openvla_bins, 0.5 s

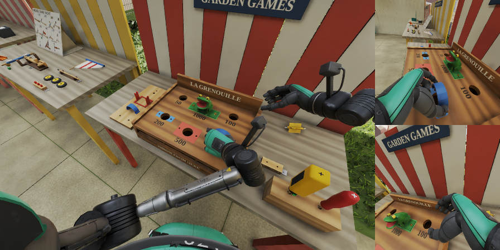R 276 -81 502, -65 19 73, 45 -68 58, 52, tips 15 14 124, 21 81 125, 4 80 125, -12 81 122, -27 83 109. L 125 40 532, 37 -1 93, 86 38 -34, 41, tips 15 -9 124, 15 -85 125, 6 -45 63, -10 -42 56, -22 -41 51. Base. Head 8 45. Camera 1334, -1 -65 -76

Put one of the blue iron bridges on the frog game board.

128 128 128 128 128 128 138 128 128 128 128 128 128 128 128 128 128 128 128 128 128 128 129 133 134 125 127 131 71 129 128 128 128 128 128 128 128 128 128 127 127 128 128 128 128 128 128 128 128
